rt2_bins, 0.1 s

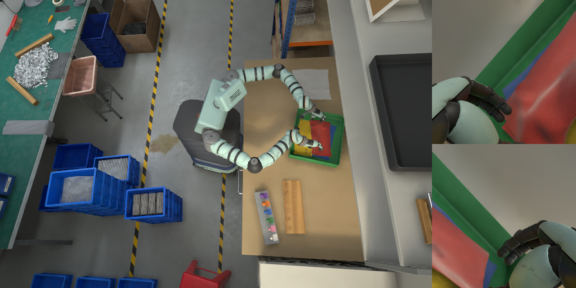R 746 -86 71, 34 0 -94, 94 0 34, 41, tips 12 13 105, 18 67 106, 3 67 105. L 732 112 56, 10 0 -100, -100 1 -10, 36, tips 12 -15 104, 18 -63 105, 4 -64 105. Base. Camera 503 -727 1592, -22 32 -92, 95 28 -13

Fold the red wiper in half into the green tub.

0 128 128 128 128 128 128 123 128 128 128 128 128 128 128 128 128 134 131 128 128 126 126 141 128 128 128 128 128 128 128 128 128 128 128 128
